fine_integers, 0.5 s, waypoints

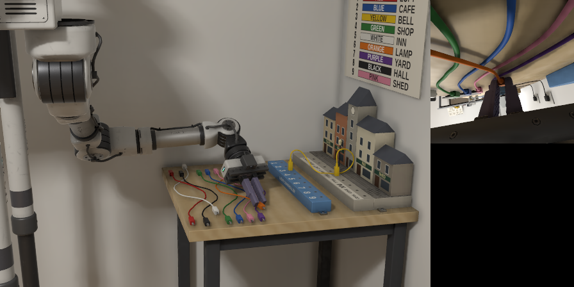R 684 142 18, 19 -77 -60, 97 24 0, 11. Base. Camera 318 -1146 517, 19 95 -25, 98 -19 0
68381,14217,1838,14282,18284,-7113,1074,0,0,0

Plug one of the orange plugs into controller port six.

70605,13981,20685,19286,16036,-3818,0,3,2,1
